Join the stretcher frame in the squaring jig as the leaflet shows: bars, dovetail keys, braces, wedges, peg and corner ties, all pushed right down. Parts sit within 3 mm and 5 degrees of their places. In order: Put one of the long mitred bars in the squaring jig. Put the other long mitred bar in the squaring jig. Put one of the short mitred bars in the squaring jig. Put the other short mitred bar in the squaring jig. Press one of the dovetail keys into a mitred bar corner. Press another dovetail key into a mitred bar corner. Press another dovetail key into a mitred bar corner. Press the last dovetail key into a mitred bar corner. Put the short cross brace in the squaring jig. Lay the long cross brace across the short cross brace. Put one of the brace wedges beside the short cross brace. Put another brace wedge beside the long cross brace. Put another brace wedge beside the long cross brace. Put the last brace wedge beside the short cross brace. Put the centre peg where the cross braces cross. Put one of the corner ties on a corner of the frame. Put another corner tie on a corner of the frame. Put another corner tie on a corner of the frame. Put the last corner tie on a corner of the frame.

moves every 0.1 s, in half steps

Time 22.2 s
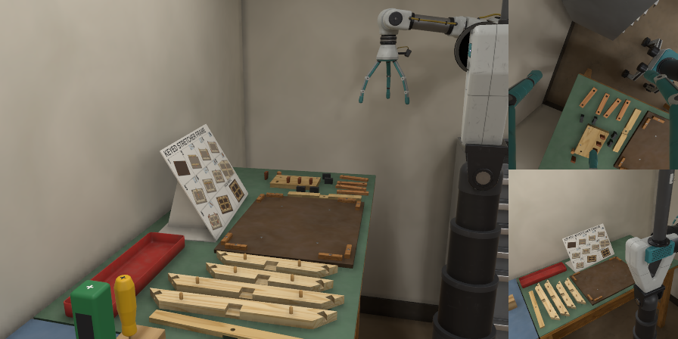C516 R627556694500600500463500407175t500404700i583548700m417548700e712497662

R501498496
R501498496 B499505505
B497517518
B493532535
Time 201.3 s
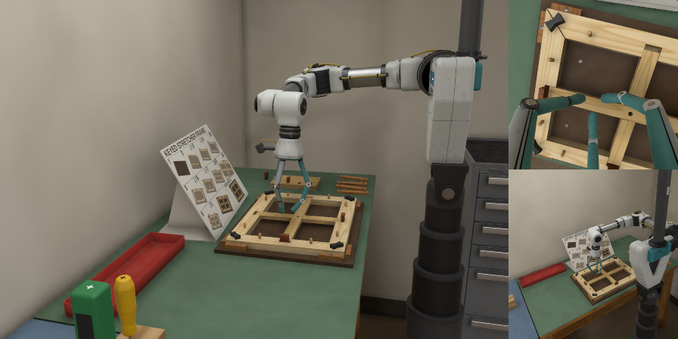C516 R523614564494600493556509582028t500479700i517510700m483510699e559532652

R515500633504544496500
R515498633504542496500
R513498634504542498500
R513498634502544498500e577492590
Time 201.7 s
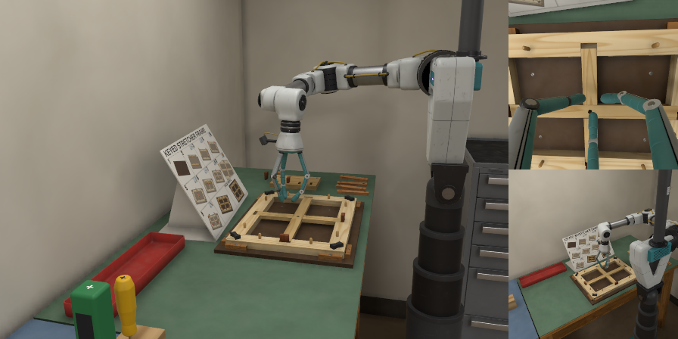C516 R526614587494600496575507566028t500479700i517510700m483510699e570532669

R512498632502544498500e580490586
R513498634502544496500e582490580
R513498634502542496500e584490574
R513498634502542496500
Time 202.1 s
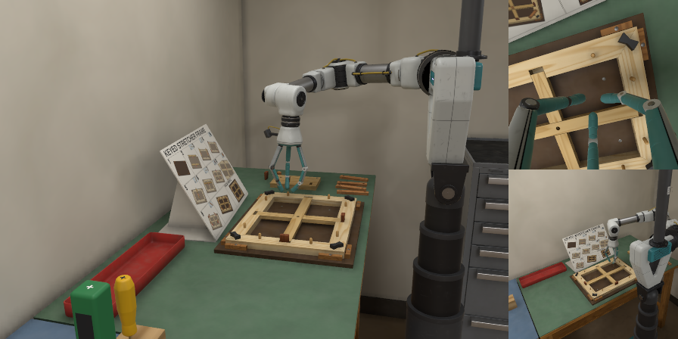C516 R527614608495600497588506547028t500479700i517510700m483510699e584530683

R513498634502542496500
R515498633502544496500
R513498634502544496500
R513498634502544498500
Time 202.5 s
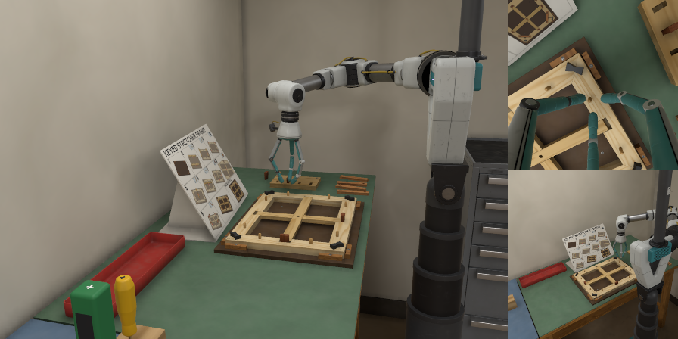C516 R530615631497600499597504524028t500479700i517510700m483510699e598529693

R513498634502542498500
R513498634502542498500
R513496634502544496500e565494527
R512498632500544496500e563494523
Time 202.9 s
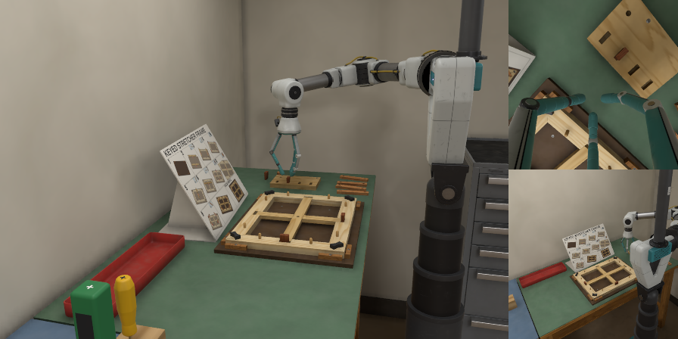C516 R532615657498600500600502495028t500479700i517510700m483510699e611529699

R512500622500540498500e553498517
R511508608500534498500e545502514
R508518574502524500500
R504526542502514500500
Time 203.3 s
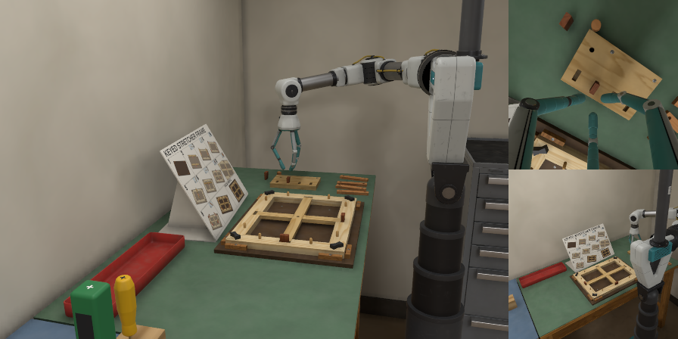C516 R534616676500600499597500474028t500479700i517510700m483510699e618529701

R503520514
hold
hold
hold
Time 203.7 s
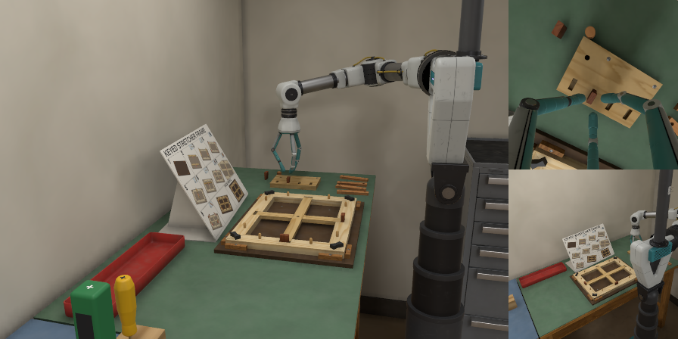C516 R534619678500600500596500472028t500479700i517510700m483510699e619530701

hold
hold
hold
R500496496
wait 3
R502510496
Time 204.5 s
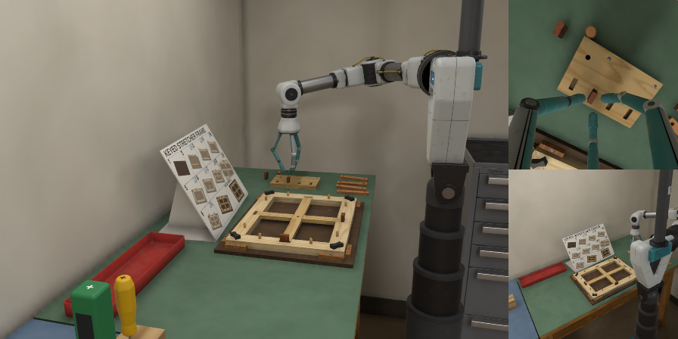C516 R534619678500600500596500472028t500479700i517510700m483510699e619530701

R502524496
R502538496500500498500
R502538496
R502530496
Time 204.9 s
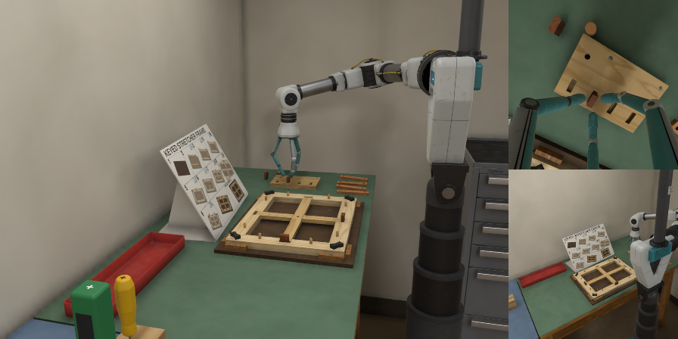C516 R534624678501600500596499472028t500479700i517510700m483510699e617532701

R502520496
hold
hold
hold
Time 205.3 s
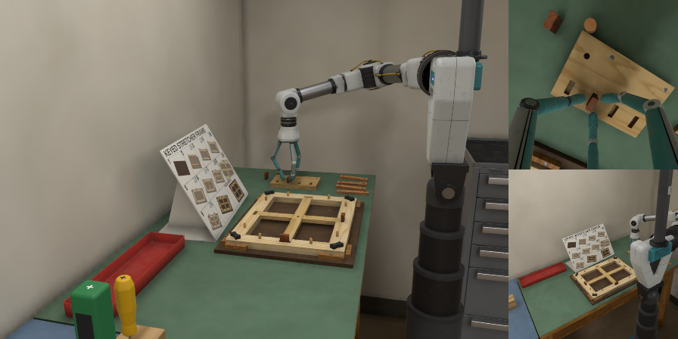C516 R534627678501600500596499472028t500479700i517510700m483510699e617533701

R502498498t500503500i497498500m502499500
Rt500506500i495497500m504498500
Rm504498500
Rt500506500i495497500m504498500
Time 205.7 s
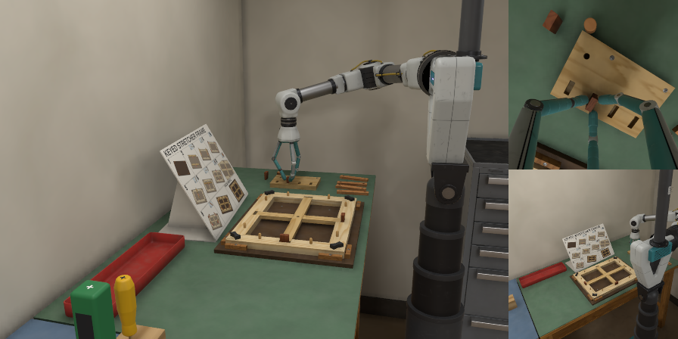C516 R534627678501600500596499472019t500485700i513508700m486508699e617533701

Rt500506500i495497500m504498500
Rt500506500i495497500m504498500
Rt500503498i497497498m503497498
Rt500507497i493494496m508494496
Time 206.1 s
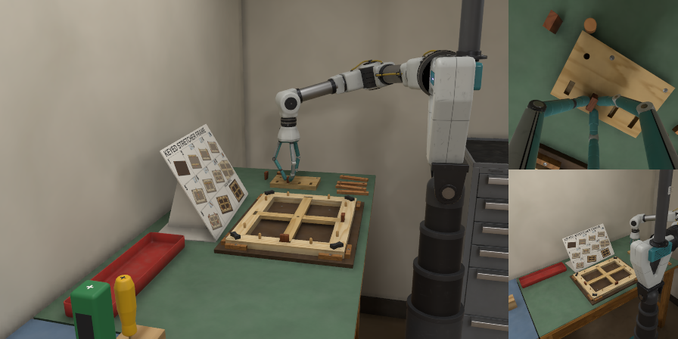C516 R534627678501600500596499472013t500487700i509507700m489508700e617533701

Rt500508496i492493495m508493496
R502496496t500509497i494494497m505494498
R502492496i497494498m502495499
R502488498i495494498m504495498
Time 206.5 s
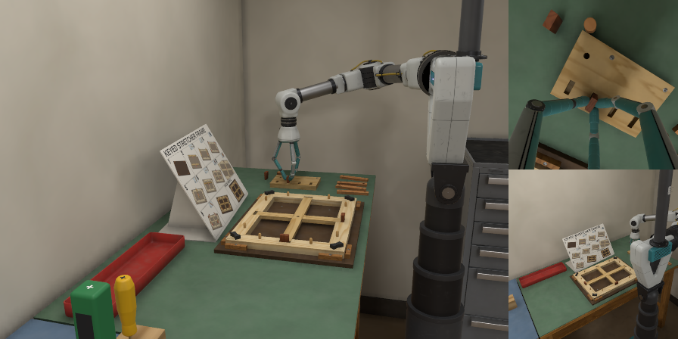C516 R534627678501600500596499472008t500487699i506506698m493506698e617533701

R502482498
R502474498
R502464496
R502450496
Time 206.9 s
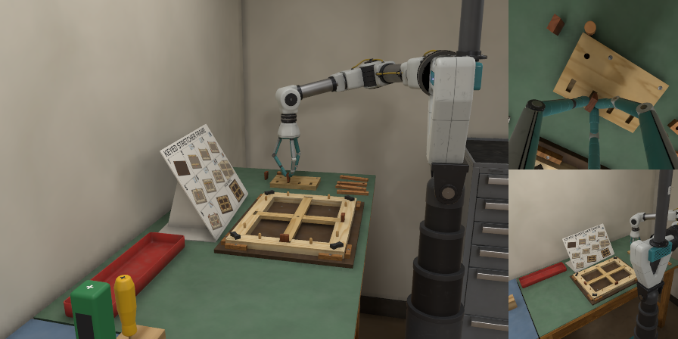C516 R534623678500600500596500472007t500487699i505506698m493506698e618532701

R502442498
R502444498
R500456498
R500472496
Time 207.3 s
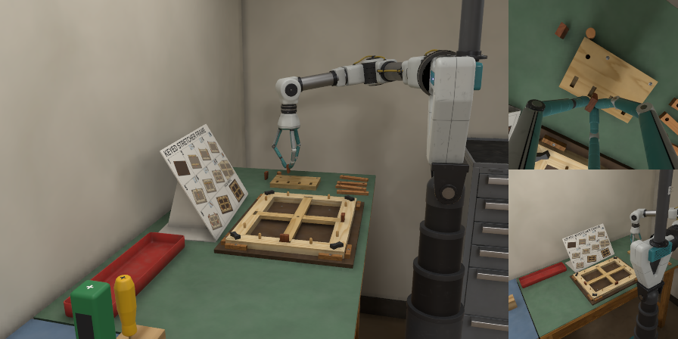C516 R534614678500600500596500472007t500487699i505506698m493506698e619529701

hold
hold
hold
R503498488500490500500
R507498476500480502500
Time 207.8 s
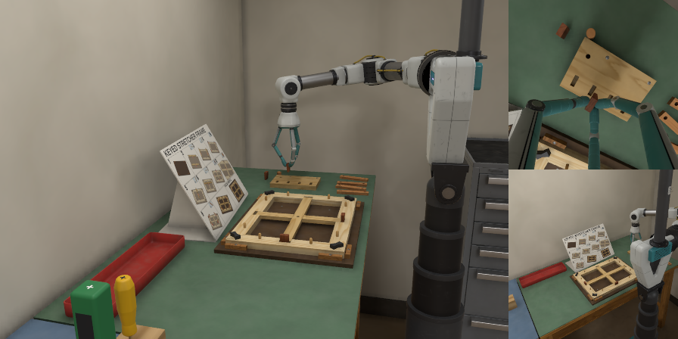C516 R534614678501600500596499473007t500487699i505506698m493506698e619529701

R512498455500464502500
R517496439500452504500e500494500
R520496427500440504500
R520496421500436504500
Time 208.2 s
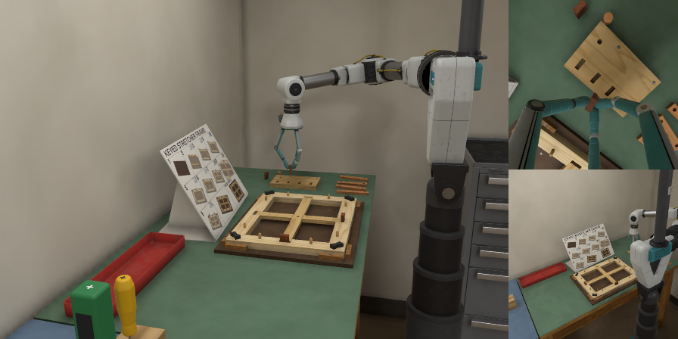C516 R536614669499600500600501498007t500487699i505506698m493506698e619528701

R522498419500434504500
R522498419498432502500
R522498421498432502500
R520498421498432502500
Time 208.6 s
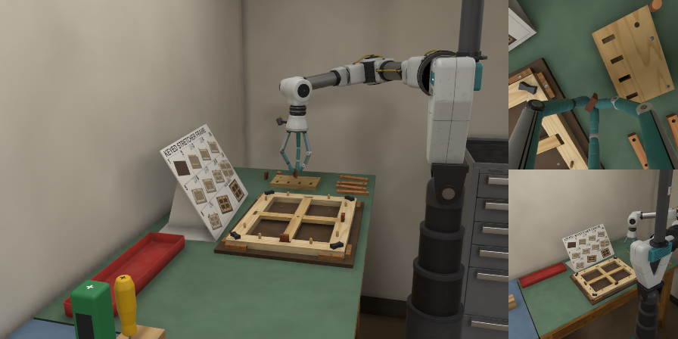C516 R539613656497600499593503537007t500487699i505506698m493506698e617528701

R520498421498434502500
R520498419496434502500
R520496419496432502500
R520496419496432502500e482498495
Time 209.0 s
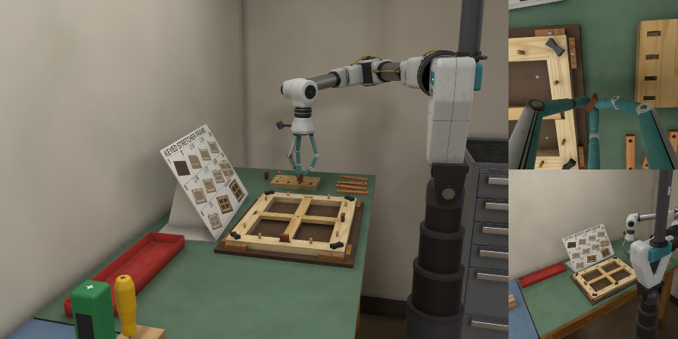C516 R542614643497600496572505569007t500487699i505506698m493506698e614529700

R520496419496432502500
R520500421496434502500
R519508429496442502500
R515516443496452502500
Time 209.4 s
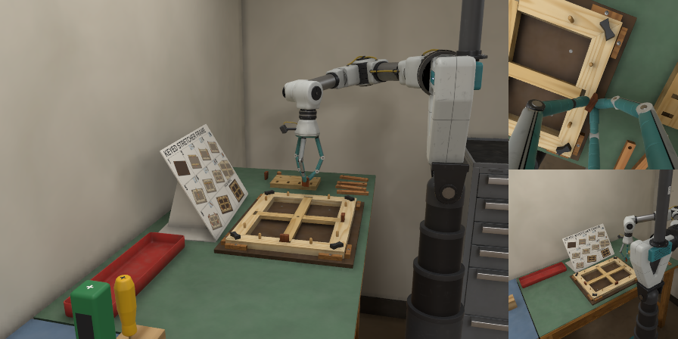C516 R545614629497600493540507591007t500487699i505506698m493506698e608529698

R510526461498470500500
R507530478500484500500
R504524490500494500500
hold
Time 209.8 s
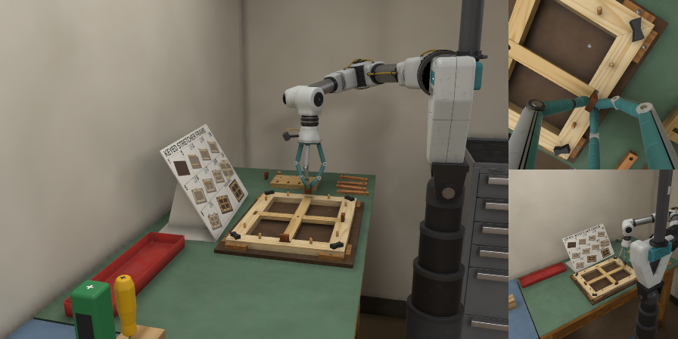C516 R547618625498600492527508596007t500487699i505506698m493506698e605532696

hold
hold
hold
R502504498
R502510500500498502500
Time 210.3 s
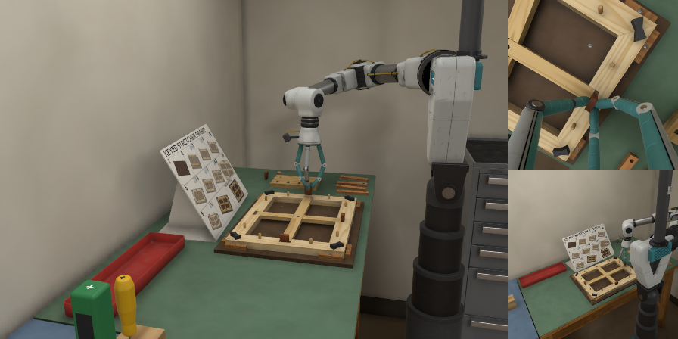C516 R547619625498600492527508596007t500487699i505506698m493506698e605532696

R502516500
R502514498
R502510498
hold
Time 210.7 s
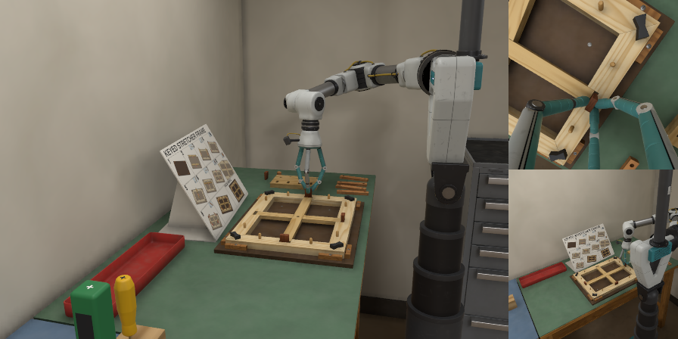C516 R547622625497600492526509596007t500487699i505506698m493506698e606533696

hold
hold
R502504496
R502510496t500506498i497495498m503497499
R502512496t500502500i499498500m501499500
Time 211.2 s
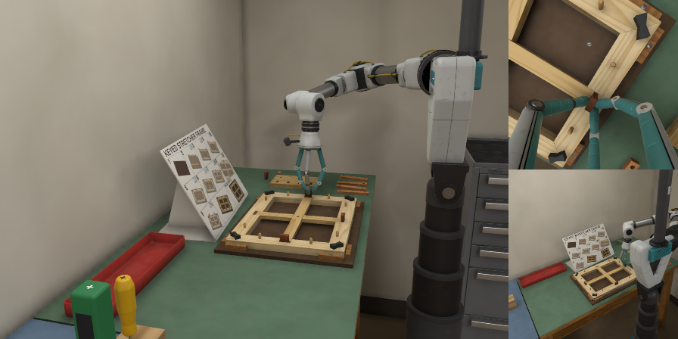C516 R547623625497600492526509596007t500487699i505506698m493506698e606534696

R502506498t500499500i501500500m499500500
Rt500499500i501501500m499500500
Rt500498500i502501500m498501500
Rt500498500i503501500m497501500
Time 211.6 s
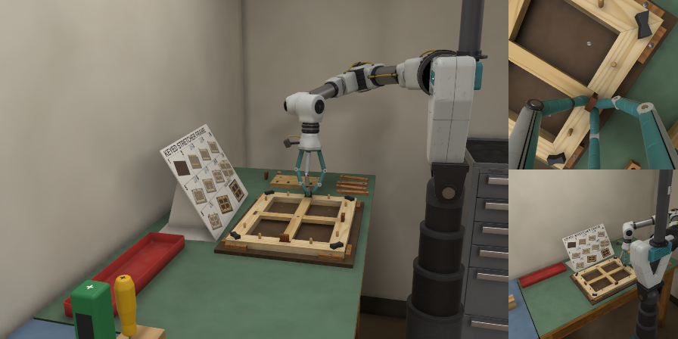C516 R547624625497600492526509596011t500485700i506507698m492507698e606534696

Rt500495499i507503500m494503500
Rt500496500i508503501m494502501
Rt500498500i507502501m495502501
Rm497500501
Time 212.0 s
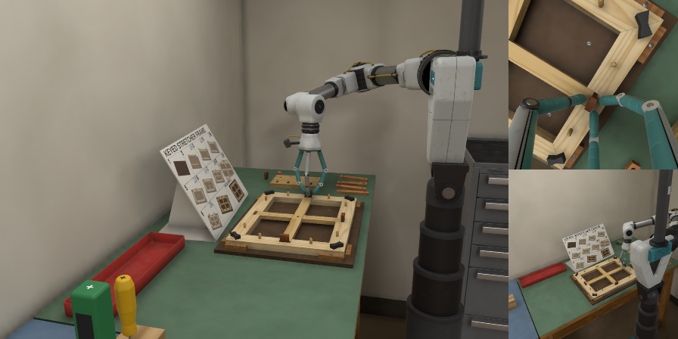C516 R547624625497600492526509596023t500481699i513510699m486509698e606534696

Rm498500501
Ri501500501
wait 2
R500482498
R500464500500502500500t500499500i501500500m499501500
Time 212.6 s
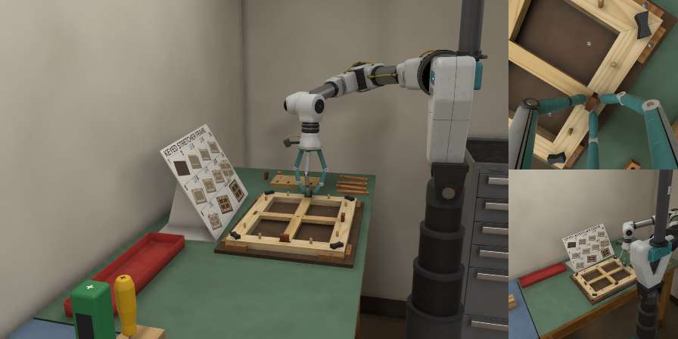C516 R547624625497600492526509596026t500481700i516510700m484510700e606534696

R493446516500512500500
R484442539502526500500
R469456570502542500500m499500500e535472516
R460476592502556498500
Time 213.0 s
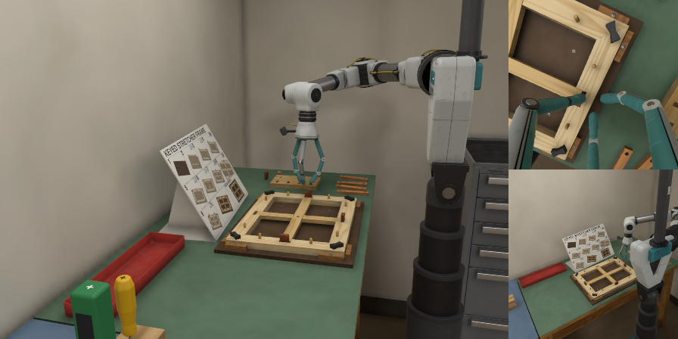C516 R543615633496600493541508591028t500480700i517510700m483510700e609530698

R455490606502564498500
R453496610504566498500
R453496612504566498500
R453498610504566498500
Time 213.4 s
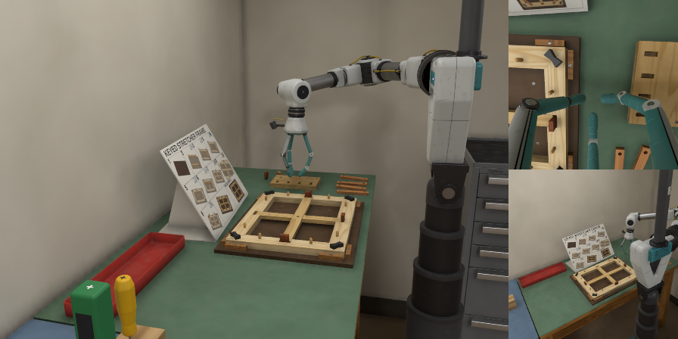C516 R535614652496600496572506569028t500480700i517510700m482510700e614529700

R453498610504568498500
R453498610504568498500
R451496611504568498500
R451496611502568498500
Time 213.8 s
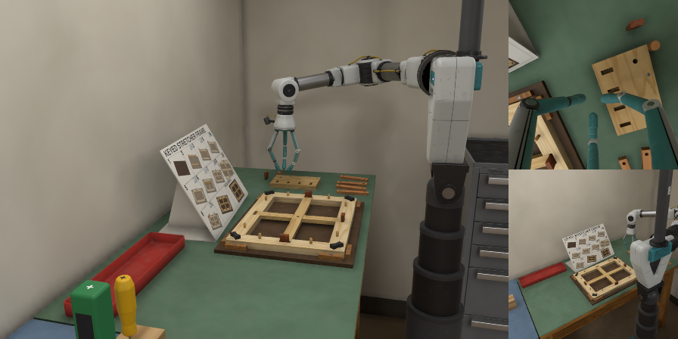C516 R527614671497600498594504535028t500480700i517510700m482510700e614529700

R451498611502568496500
R453498610502566496500
R453498610502566496500e465498486
R453498608502564498500
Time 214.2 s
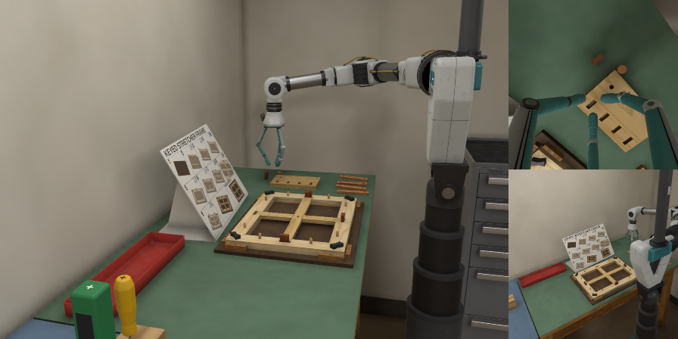C516 R519615690499600499600501497028t500480700i517510700m482510700e609530698

R459504596502558498500
R466514578502548500500
R480526549502532500500
R491532524
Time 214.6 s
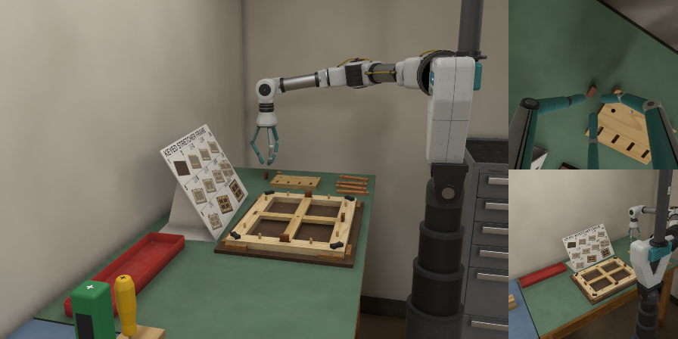C516 R514618703500600499596499470028t500480700i517510700m482510700e602531695

R498524508
hold
hold
hold
R502510496502506500500
